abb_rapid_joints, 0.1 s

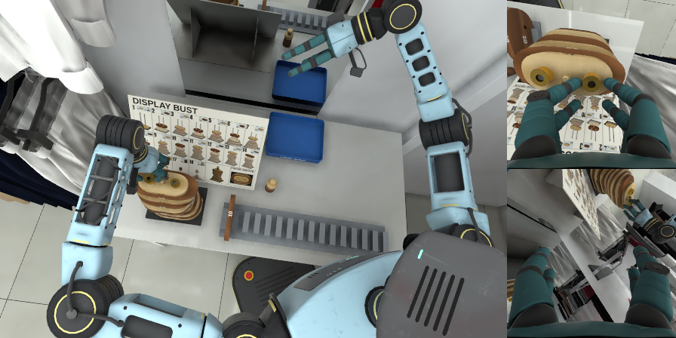R joints 85 33 -47 75 101 -84 -73, 585 -84 475, 23 74 -64, -52 65 56, 112, tips 19 -66 131, 19 66 131, -19 66 131, -19 -66 131. L joints 92 60 -83 91 91 -98 -81, 507 332 272, 0 0 -100, 38 93 0, 30, tips 19 25 131, 19 -22 131, -19 -24 131, -19 24 131. Torso joints 730. Base. Camera 203 226 1006, 28 -20 -94, -35 -93 9
T_ROB_R: MoveAbsJ [85.3,32.6,-46.8,75.2,100.8,-84.2,-72.6], vmax, fine, tool0;
T_ROB_R: g_MoveTo 111.7;
T_ROB_R: Set_thumb [18.6,-65.9,131.1];
T_ROB_R: Set_index [18.6,65.8,131.2];
T_ROB_R: Set_middle [-18.6,65.9,131.1];
T_ROB_R: Set_ring [-18.6,-65.9,131.1];
T_ROB_L: MoveAbsJ [92.1,60.4,-83.2,91.1,91.0,-98.5,-81.3], vmax, fine, tool0;
T_ROB_L: g_MoveTo 30.2;
T_ROB_L: Set_thumb [18.7,24.5,131.3];
T_ROB_L: Set_index [18.6,-21.9,130.8];
T_ROB_L: Set_middle [-18.6,-23.7,130.7];
T_ROB_L: Set_ring [-18.6,24.2,130.8];
Set_torso [730.0];
Set_base [0.0,0.0,0.0];

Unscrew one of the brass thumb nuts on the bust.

T_ROB_R: MoveAbsJ [85.4,32.6,-46.8,75.2,100.8,-84.3,-72.5], vmax, fine, tool0;
T_ROB_R: Set_thumb [18.6,-65.8,131.2];
T_ROB_R: Set_index [18.6,65.7,131.2];
T_ROB_R: Set_middle [-18.6,65.7,131.2];
T_ROB_R: Set_ring [-18.6,-65.7,131.2];
T_ROB_L: MoveAbsJ [92.3,61.3,-83.2,94.3,91.7,-98.6,-118.2], vmax, fine, tool0;
T_ROB_L: g_MoveTo 32.6;
T_ROB_L: Set_thumb [18.6,24.3,131.4];
T_ROB_L: Set_index [18.6,-24.2,131.2];
T_ROB_L: Set_middle [-18.6,-24.0,130.8];
T_ROB_L: Set_ring [-18.6,24.2,130.7];
Set_torso [729.0];
Set_base [0.1,-0.1,0.0];
